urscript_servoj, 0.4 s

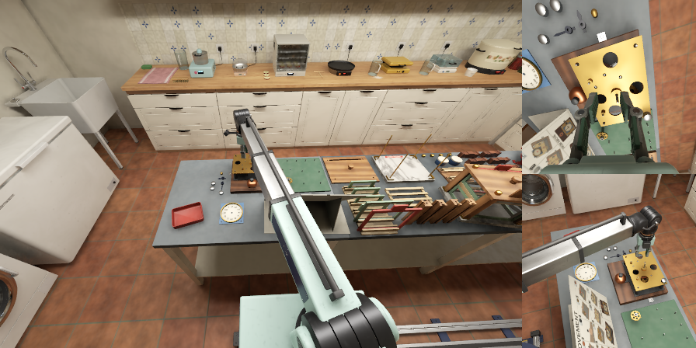R joints -15 90 189 189 0 -90 120, 856 223 175, 0 0 -100, 97 -25 -1, 36. Torso joints 711. Base. Head -2 48. Camera 34 167 900, 67 -3 -74, -4 -100 0
servoj([-0.2689, 1.5726, 0.189, 0.189, 0.0026, -1.5769, 2.0932])
rq_move(158)
set_torso([0.711])
set_base([0.000, 0.000, 0.0000])
set_head([-0.0430, 0.8313])

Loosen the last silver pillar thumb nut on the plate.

servoj([-0.1365, 1.5582, 0.207, 0.207, -0.0036, -1.5585, 2.5805])
